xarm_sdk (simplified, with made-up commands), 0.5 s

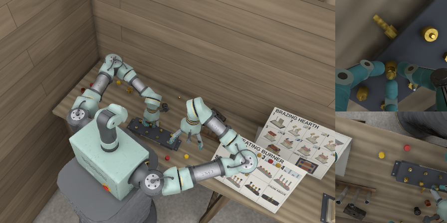R 343 -171 1159, 0 0 -100, 0 100 0, 142, tips 0 -82 147, 71 41 147, -71 41 147. L 406 98 916, 0 0 -100, -4 -100 0, 20, tips 0 18 147, 16 -9 147, -15 -9 147. Base. Camera -267 -413 2232, 50 31 -81, 63 -77 10
right.set_servo_cartesian([343.0, -171.0, 1158.5, 179.9, -0.2, 179.9])
right.set_gripper_position(850)
right.move_thumb(0.0, -81.8, 146.7)
right.move_index(70.7, 40.8, 146.7)
right.move_middle(-70.7, 40.8, 146.7)
left.set_servo_cartesian([406.1, 98.2, 916.5, -179.8, 0.2, -2.2])
left.set_gripper_position(119)
left.move_thumb(0.0, 17.7, 146.5)
left.move_index(16.0, -9.3, 146.9)
left.move_middle(-15.4, -8.9, 146.6)
base.move(0.0, 0.0, 0.0)

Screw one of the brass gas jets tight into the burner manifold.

right.set_servo_cartesian([342.9, -170.9, 1158.6, 179.9, -0.2, 179.9])
left.set_servo_cartesian([406.5, 98.0, 916.6, -179.8, 0.0, 74.1])
left.set_gripper_position(120)
left.move_thumb(0.0, 17.8, 146.5)
left.move_index(15.5, -9.0, 146.9)
left.move_middle(-15.5, -9.0, 146.6)
base.move(0.0, -0.1, 0.0)
